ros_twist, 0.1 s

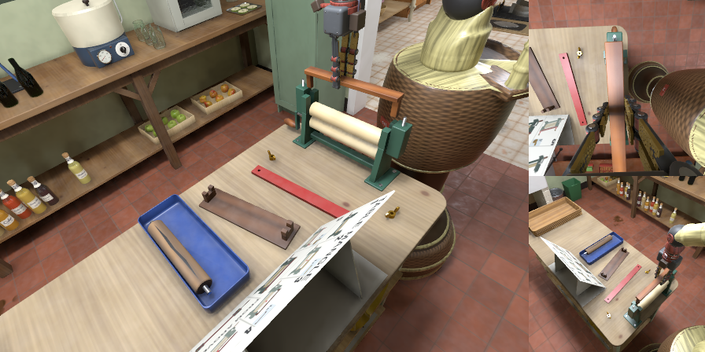R 418 81 269, -2 3 -100, -86 -50 1, 29. Base. Camera 731 748 659, -7 -70 -71, -97 22 -12

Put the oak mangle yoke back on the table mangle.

twist: {linear: {x: -0.001, y: -0.006, z: -0.028}, angular: {x: 0.00, y: 0.00, z: 0.00}}
gripper: {position: 0.000}
cmd_vel: {linear: {x: 0.000, y: 0.000}, angular: {z: 0.00}}
